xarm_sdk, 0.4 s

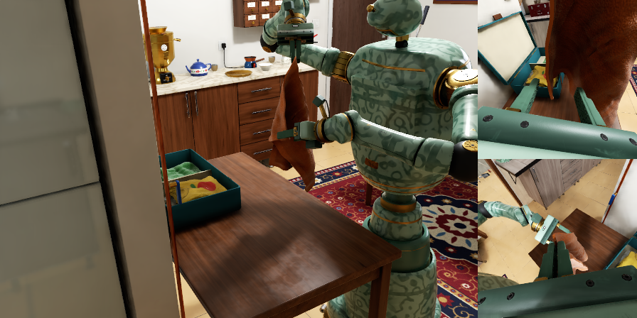R 398 -96 1311, 43 63 -65, 82 -57 -1, 4. L 470 -23 1098, 25 -91 -34, -93 -13 -34, 60. Base. Camera 1131 953 1520, -41 -83 -38, -88 46 -5
right.set_servo_cartesian([398.0, -95.8, 1311.4, -179.2, -49.8, 54.7])
right.set_gripper_position(29)
left.set_servo_cartesian([469.9, -22.9, 1098.4, -135.0, -61.3, -123.5])
left.set_gripper_position(465)
base.move(0.0, 0.0, 0.0)

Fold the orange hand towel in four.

right.set_servo_cartesian([397.9, -95.8, 1311.5, -179.2, -49.9, 54.9])
right.set_gripper_position(0)
left.set_servo_cartesian([473.0, -31.6, 1095.9, -135.0, -61.3, -123.4])
left.set_gripper_position(442)
base.move(0.0, 0.1, 0.0)
